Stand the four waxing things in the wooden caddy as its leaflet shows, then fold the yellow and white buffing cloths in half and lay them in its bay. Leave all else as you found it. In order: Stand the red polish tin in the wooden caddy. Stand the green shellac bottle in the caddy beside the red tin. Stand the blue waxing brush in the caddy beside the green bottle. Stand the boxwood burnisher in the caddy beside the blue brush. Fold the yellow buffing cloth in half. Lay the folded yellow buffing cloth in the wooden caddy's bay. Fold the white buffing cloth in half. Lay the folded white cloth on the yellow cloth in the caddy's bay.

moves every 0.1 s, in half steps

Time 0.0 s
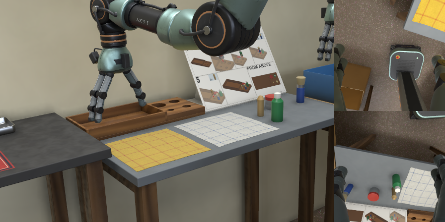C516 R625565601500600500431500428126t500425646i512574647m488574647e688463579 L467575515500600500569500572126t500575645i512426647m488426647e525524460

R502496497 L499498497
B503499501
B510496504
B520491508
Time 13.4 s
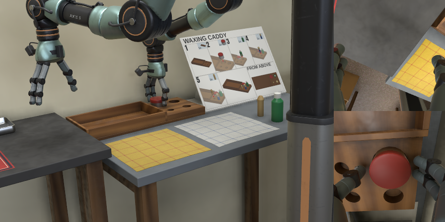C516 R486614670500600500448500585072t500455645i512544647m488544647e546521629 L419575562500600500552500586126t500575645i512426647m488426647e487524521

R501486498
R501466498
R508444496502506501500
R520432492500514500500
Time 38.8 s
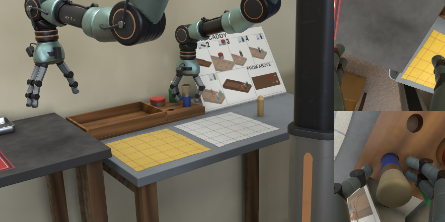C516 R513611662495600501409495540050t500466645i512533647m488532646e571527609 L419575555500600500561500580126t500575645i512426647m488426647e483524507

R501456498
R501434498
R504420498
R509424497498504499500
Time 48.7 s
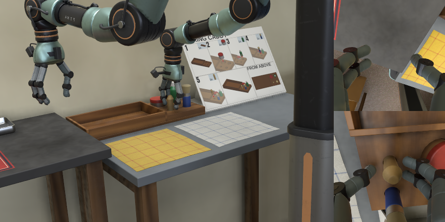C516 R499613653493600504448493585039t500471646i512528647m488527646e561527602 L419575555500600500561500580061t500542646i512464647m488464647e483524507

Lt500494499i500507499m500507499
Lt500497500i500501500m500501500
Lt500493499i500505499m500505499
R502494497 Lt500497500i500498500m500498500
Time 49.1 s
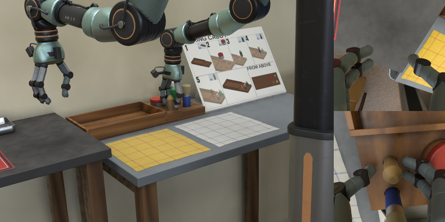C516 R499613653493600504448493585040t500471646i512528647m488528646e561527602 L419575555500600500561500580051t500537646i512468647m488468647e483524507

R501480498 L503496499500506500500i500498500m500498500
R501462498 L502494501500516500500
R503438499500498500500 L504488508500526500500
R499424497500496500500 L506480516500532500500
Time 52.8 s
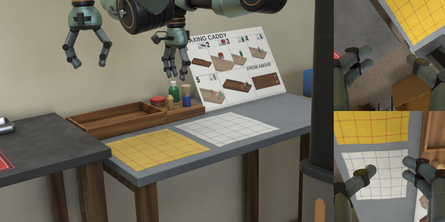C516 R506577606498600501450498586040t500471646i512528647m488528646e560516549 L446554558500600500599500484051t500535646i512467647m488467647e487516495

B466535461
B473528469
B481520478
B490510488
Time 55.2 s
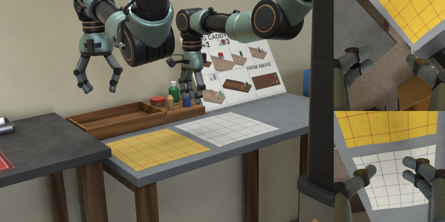C516 R515594596498600502457498590040t500471646i512528647m488528646e565530531 L451572553500600500597500476051t500535646i512467647m488467647e487531484

R502540497e498538503 L502538497e496540502
R501540498e497538505 L501540498e496540502
R501538498e497538505 L501540498e496538502
R501538498e498538503 L501538498e496538502
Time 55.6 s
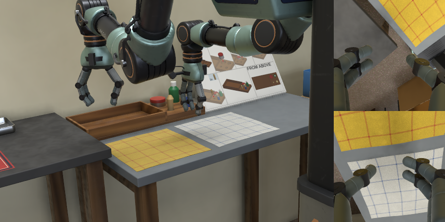C516 R515603596498600502457498590040t500471646i512528647m488528646e565539531 L451581553500600500597500476051t500535646i512467647m488467647e487540484

R501540498e498538503 L501538498e496540502
R499540497e498540503 L501538498e498540503
R501538498e498540503 L501540498e498542503
R501538498e498542503 L501538498e498542503
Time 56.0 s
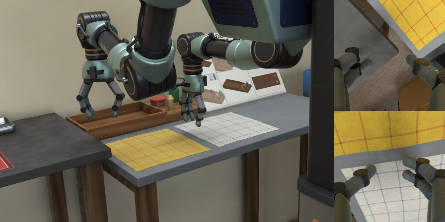C516 R515612596498600502457498590040t500471646i512528647m488528646e565548531 L451590553500600500597500476051t500535646i512467647m488467647e487549484

R501530498e498542503 L501530498e497540505
R501518498e498528503 L501518498e497526505
hold
hold
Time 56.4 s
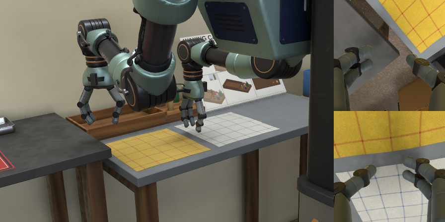C516 R515615596498600502457498590040t500471646i512528647m488528646e565554531 L451593554500600500597500476051t500535646i512467647m488467647e487555485

R502498497
L502500497
hold
Rt500494500i500506500m500506500 L501500498500502500500
L502500501501508498500
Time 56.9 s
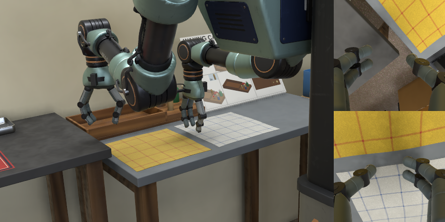C516 R515615596498600502457498590041t500470646i512529647m488529646e565554531 L451593553500600500597500475051t500535646i512467647m488467647e487555485

R499496497500498500500 L504500508501514496500
R495492497500496500500 L507498515501524496500
R489488498500496500500 L510496521503530495500
R485484497500496500500t500499500 L512494525503534495500
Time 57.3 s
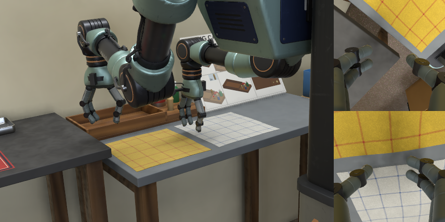C516 R514614596498600501455498589051t500466646i512533647m488533646e564554531 L452593557503600501592497460051t500535646i512467647m488467647e486553487

R482482495498496499500 L514494526503534495500
R480480494499496497500 L517494528504536498500
R477478494501496498500 L517498528506536499500
R476478496500496500500 L517502528504536501500
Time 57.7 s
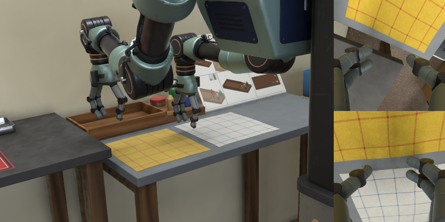C516 R509610595499600501453499588052t500465646i512533647m488534646e560551532 L455593563506600502578497438051t500535646i512467647m488467647e486549491

R476480496500496500500 L519510525503536502500
R479482495500494500500 L520520524502534504500
R482486495 L519530518501532506500
R486492495500496500500 L517538511501530506500
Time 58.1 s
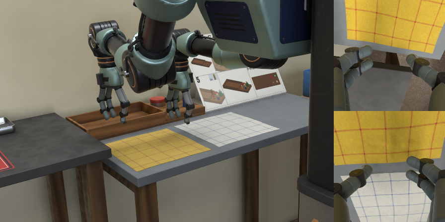C516 R505607594499600501450499586052t500465646i512533647m488534646e557548533 L459596568505600502563499422051t500535646i512467647m488467647e488547494

R491498496 L514546507500524507500
R495502497 L511548502498512506500
R498502499 L510540500498504506500
L504520498
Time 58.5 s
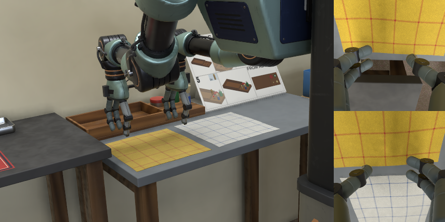C516 R503608594499600501449499586052t500465646i512533647m488534646e556546534 L461607569500600501551501414051t500535646i512467647m488467647e490547494

hold
hold
hold
hold
R502514497500498500500 L503514495500498500500
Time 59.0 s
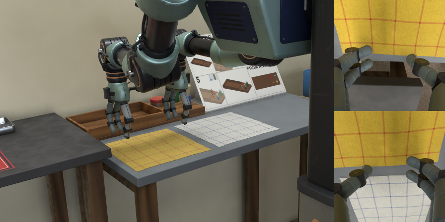C516 R503608594499600501449499586052t500465646i512533647m488534646e556546534 L461608569499600501551501414051t500535646i512467647m488467647e490547494

R505530496 L505530493
R505544496 L506546492500498500500
R504548498 L505550493
R502542497500498500500 L503544495
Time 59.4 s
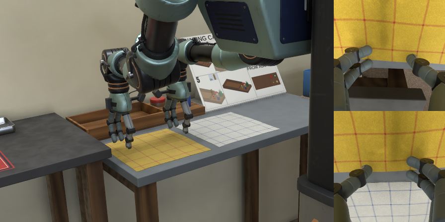C516 R503616594500600501448499585052t500465646i512533647m488534646e557546535 L462616568500600500552501415051t500535646i512467647m488467647e490547494

R502534497 L502536497
R501524498 L501524498
R502516497 L501516498
R502506497 L501506498
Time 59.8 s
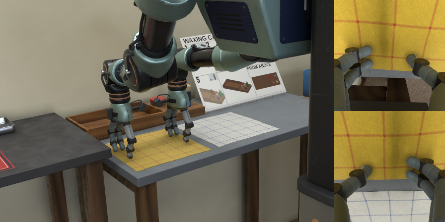C516 R503622594500600500447500585052t500465646i512533647m488534646e557544537 L462622568499600500552501415051t500535646i512467646m488467646e488546494

Li500499500m500499500
R501500498
Lm500498500
hold
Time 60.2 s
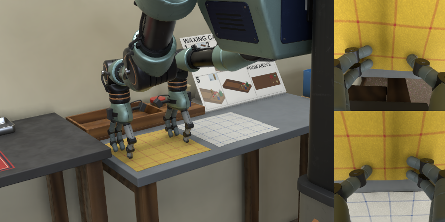C516 R503622594500600501447499585052t500465646i512534647m488534646e556544537 L462622568499600501552501415051t500535645i512467646m488467646e488546495

Li500499500
Ri500501500 Lm500498501
R501502498 L502504497i500498501
L501506498
Rm500501501
hold
L502506497
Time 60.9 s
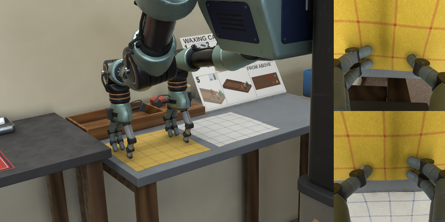C516 R504622594500600501447499585052t500465646i512534647m488534647e556544537 L462622568499600501552501415052t500535646i512467647m488467647e488546495

Rt500499500
Li500497500m500497500
Rt500504500i500496500m500496500
R502504497t500505500i500495500m500495500
Rm500495500 Lm500497501
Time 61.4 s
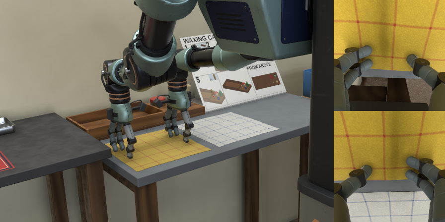C516 R503622594500600501447499585050t500465646i512532647m488533647e556544537 L462622568499600501552501415052t500535645i512466646m488466646e488546495

Rt500501500i500495500m500495500
Ri500495500m500494500 Lm500497501
Ri500495500
Ri500495500
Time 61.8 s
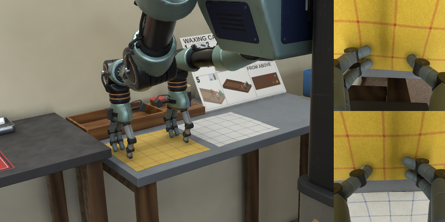C516 R503622594499600501447499585047t500465646i512526647m488531647e556544537 L462622568499600501552501415052t500535645i512465647m488467647e488546495

Ri500495500m500499500 Lt500495500i500505500m500504500
Ri500495500
Rt500501500i500495500
Ri500495500
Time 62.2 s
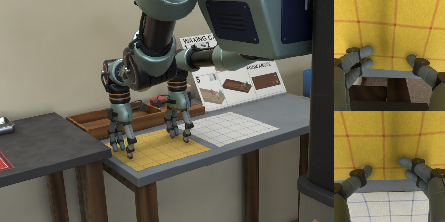C516 R503622594499600501447499585044t500465646i512521647m488532647e556544537 L462622568499600501552501415050t500535646i512469647m488467647e488546495

Ri500495500
Ri500495500
Ri500495500
Ri500495500
